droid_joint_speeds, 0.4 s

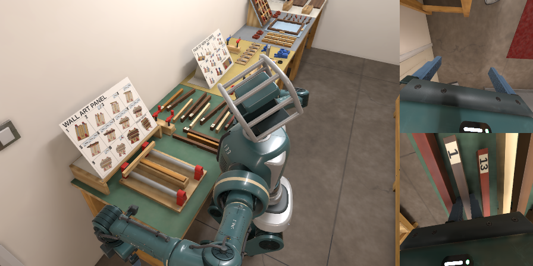R joints 97 138 -111 129 -104 81 -83, 123 -507 22, 0 0 -100, 97 -25 0, 17. L joints -2 117 3 104 117 -84 79, 370 448 230, 0 -1 -100, -90 43 0, 110. Torso joints 321. Base. Camera 69 730 1059, 17 -71 -68, -97 -23 1

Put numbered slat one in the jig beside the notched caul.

[-0.02, 0.01, 0.10, 0.04, 0.06, 0.06, 0.01, 1.00, 0.00, 0.00, 0.00, 0.00, 0.00, 0.00, 0.00, 0.00, 0.000, 0.000, 0.000, 0.000]
